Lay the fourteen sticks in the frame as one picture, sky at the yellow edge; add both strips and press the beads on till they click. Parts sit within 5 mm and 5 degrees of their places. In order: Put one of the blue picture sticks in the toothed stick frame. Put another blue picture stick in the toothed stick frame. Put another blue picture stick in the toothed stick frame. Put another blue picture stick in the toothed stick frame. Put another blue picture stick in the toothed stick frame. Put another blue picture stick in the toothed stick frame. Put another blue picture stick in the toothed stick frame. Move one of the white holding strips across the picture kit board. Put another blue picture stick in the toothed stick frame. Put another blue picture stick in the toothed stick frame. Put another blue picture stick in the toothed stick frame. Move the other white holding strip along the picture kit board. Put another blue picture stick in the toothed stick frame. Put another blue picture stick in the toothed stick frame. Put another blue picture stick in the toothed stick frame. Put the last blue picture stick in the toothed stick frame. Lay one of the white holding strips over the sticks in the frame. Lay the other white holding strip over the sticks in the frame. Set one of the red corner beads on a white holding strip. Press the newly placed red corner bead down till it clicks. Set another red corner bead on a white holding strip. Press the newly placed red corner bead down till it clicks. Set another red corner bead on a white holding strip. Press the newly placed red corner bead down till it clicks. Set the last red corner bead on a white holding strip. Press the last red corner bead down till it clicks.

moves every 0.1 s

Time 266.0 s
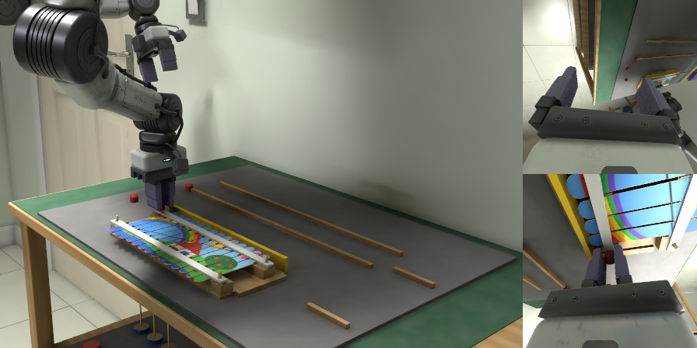C517 R452613560500600500425500434016e430528491 L437568674526592470558460429094e352520653

hold
hold
hold
hold
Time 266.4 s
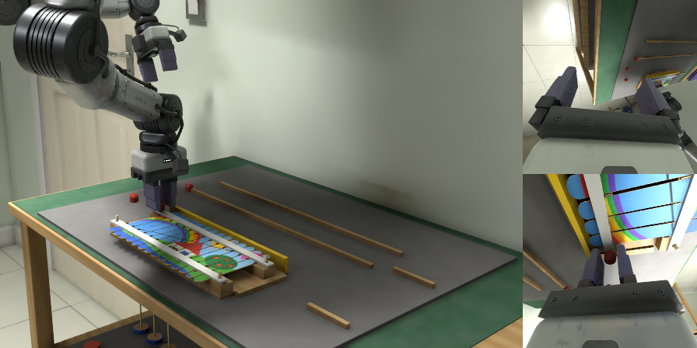C517 R452613560500600500425500434023e430528491 L437568674526592470558460429094e352520653

hold
R500495500
R500490500
R500491500
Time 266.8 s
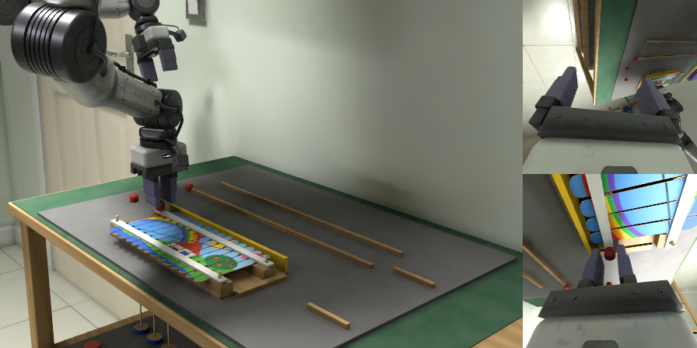C517 R452610559500600500425500434023e430528490 L437568674526592469558460429094e352520653

R500494500
hold
hold
R500500500500500500476
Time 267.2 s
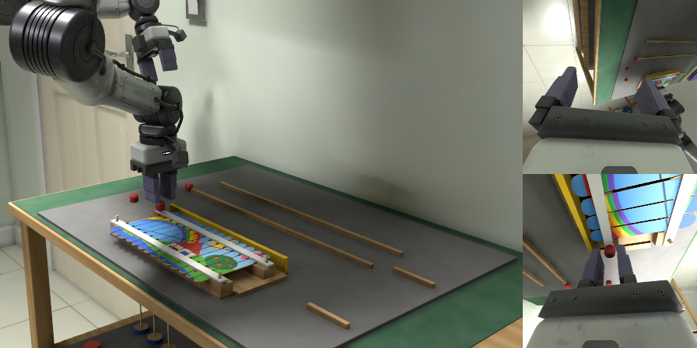C517 R452609559500600500425500434023e429527489 L437568674526592470558460429094e352520653

hold
hold
hold
hold
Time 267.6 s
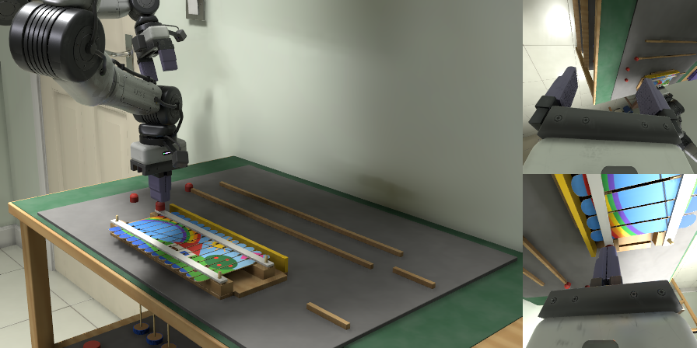C517 R452609559500600500425500434000e429527489 L437568674526592470558460429094e352520653

hold
hold
R500502500
R500505500e504502501
R500507501
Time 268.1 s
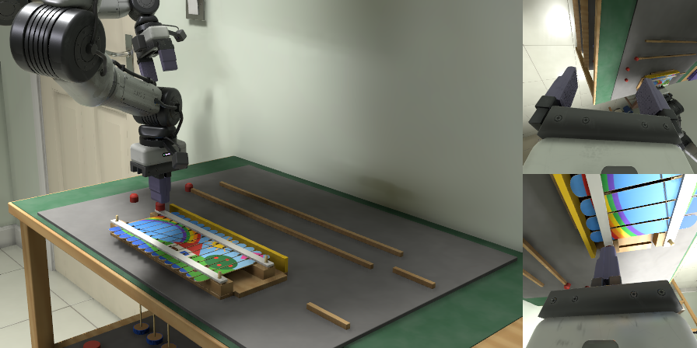C517 R452610560500600500425500434000e430528490 L437568674526592470558460429094e352521653

R501508500
R500510500
R500514500
hold
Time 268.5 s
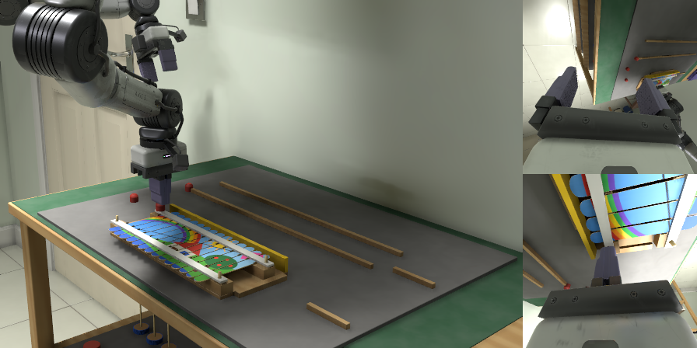C517 R452611560500600501425500434000e430528490 L437568674526592469558460429094e352520653

R500514500
hold
hold
R500509500
R500504500
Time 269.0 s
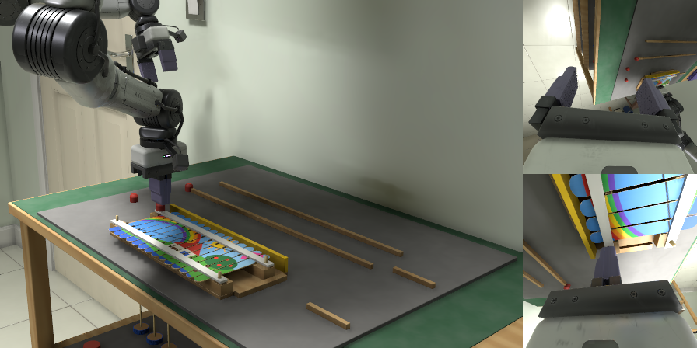C517 R452611560500600500425500434000e430528490 L437568674526592469558460429094e352521653

R500500500
R500496500500500500524
hold
R500498500
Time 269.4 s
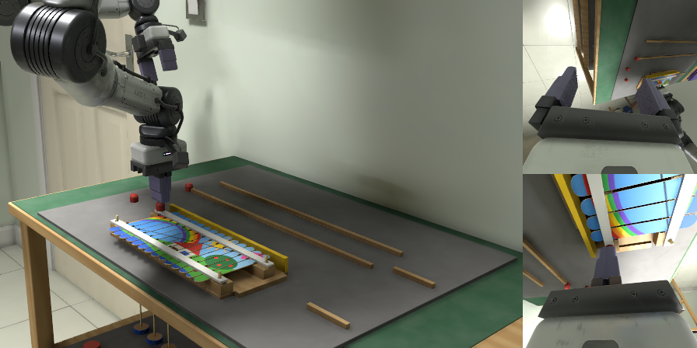C517 R452610560500600500425500434000e430528489 L437568674526592470558460429094e352521653

hold
hold
hold
hold
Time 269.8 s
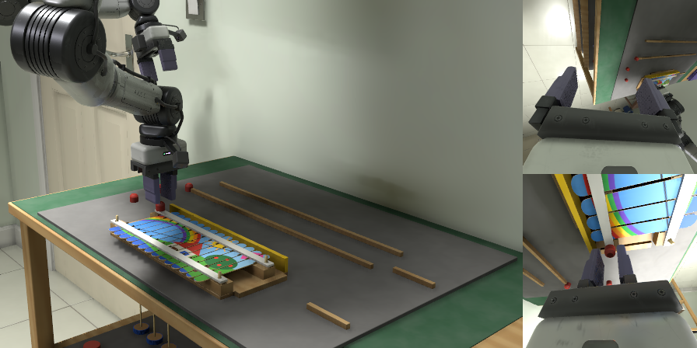C517 R452609560500600500425500434024e429528489 L437568674526592470558460429094e352521653

hold
R500501500
R500506500
R500510500
R500509500
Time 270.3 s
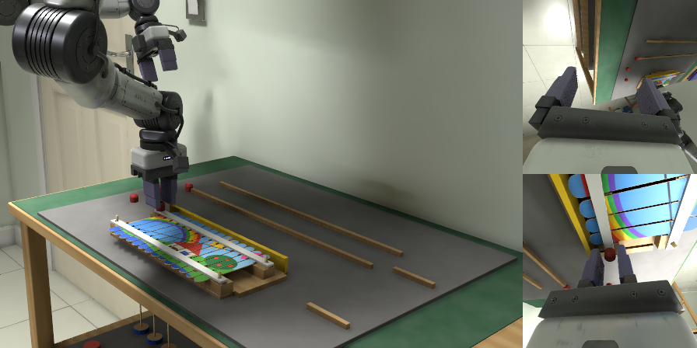C517 R452612560500600500425500434024e430528490 L437568674526592470558460429094e352521653

R500506500
hold
hold
R500500500500500500490
hold
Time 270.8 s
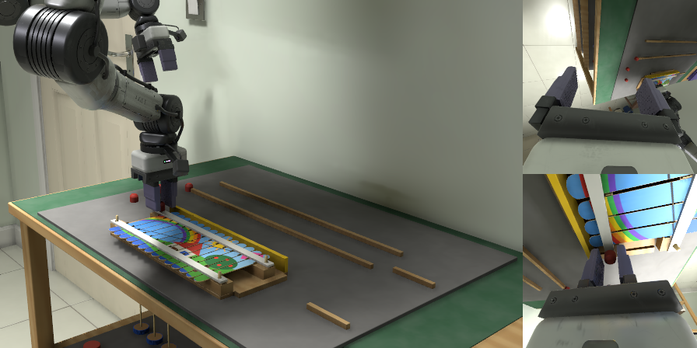C517 R452613560500600500425500434024e430528491 L437568674526592470558460429094e352521653

hold
hold
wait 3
R500499500
R500497500
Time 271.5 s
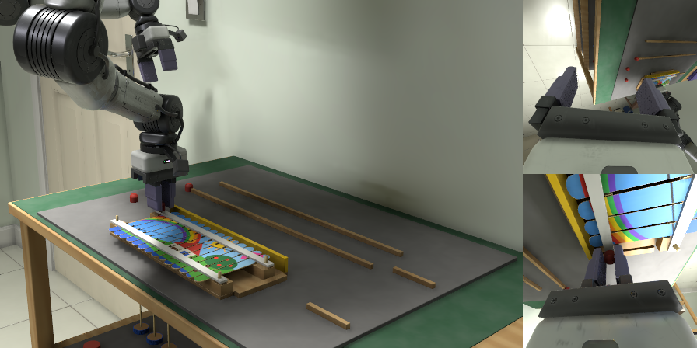C517 R452613560500600500425500434017e430528491 L437568674526592470558460429094e352521653

hold
R500498500e503500498
hold
R500499500
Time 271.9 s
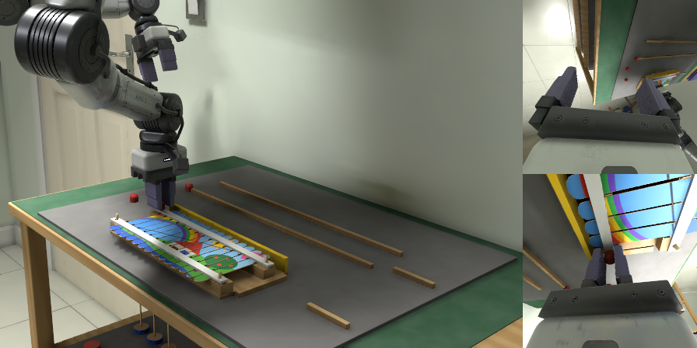C517 R452612560500600500425500434017e431528490 L437568674526592470558460429094e352521653

hold
hold
R500501500
R500503500500500500507
hold
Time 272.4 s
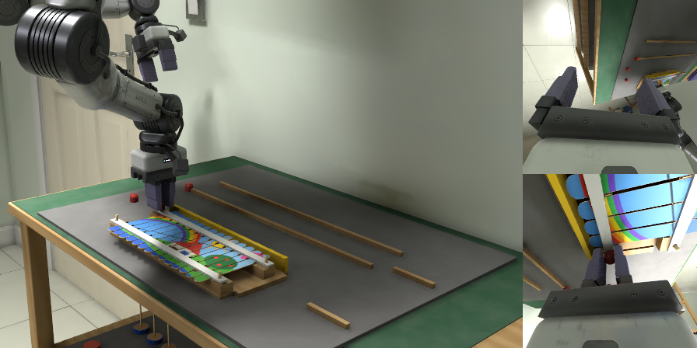C517 R452613560500600500425500434017e430528491 L437568674526592470558460429094e352521653

hold
hold
hold
hold
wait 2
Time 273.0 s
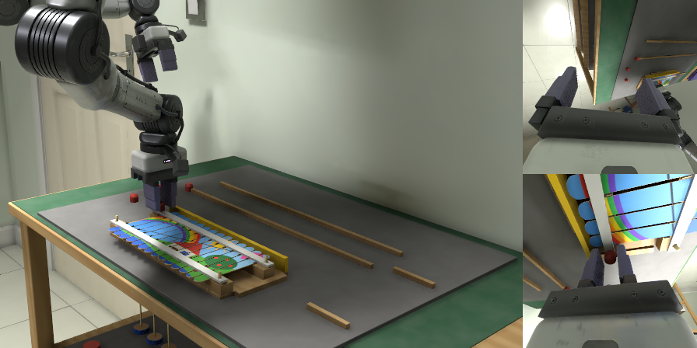C517 R452613560500600500425500434024e431528491 L437568674526592470558460429094e352521653

R500493500
R499486502500500500512
R494482509
R488483520
